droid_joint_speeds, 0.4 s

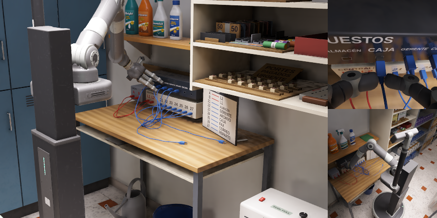R joints -26 47 16 102 99 -52 45, 678 285 972, 69 -20 -70, -15 -98 13, 7, tips 0 -18 159, 30 95 176, 0 13 161, -30 95 177. Torso joints 851. Camera -932 -1673 1544, 63 72 -27, 75 -66 0

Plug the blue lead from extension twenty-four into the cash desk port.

[0.03, 0.04, 0.00, -0.09, 0.02, 0.02, -0.09, 1.00, 0.000, 0.003, -0.002, 0.000, 0.000, 0.000, 0.000, -0.002, -0.003, 0.000, 0.000, 0.000, 0.000]
